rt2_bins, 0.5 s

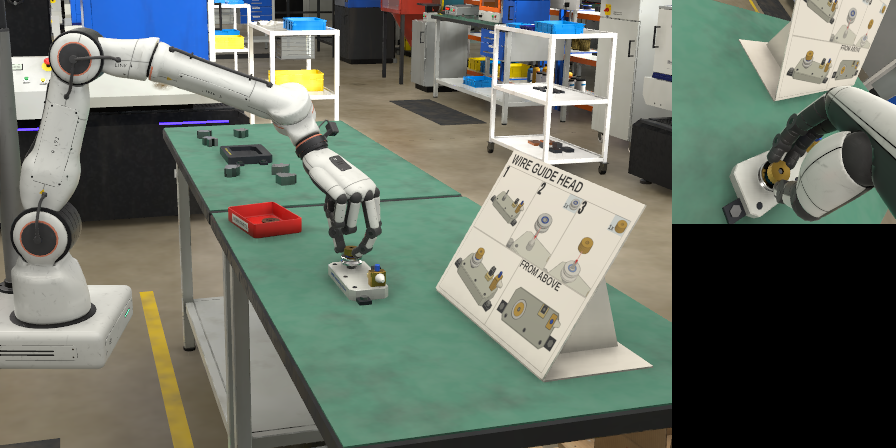R 670 -43 69, 0 1 -100, 79 -61 0, 16, tips 10 47 175, 36 82 177, 10 87 178, -14 60 80, -31 59 72. Base. Camera 635 -1826 620, 0 96 -27, 100 0 0

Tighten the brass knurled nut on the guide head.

0 129 128 128 129 128 32 254 132 129 127 128 128 127 128 128 128 128 128 128 128 128 128 128 128 128
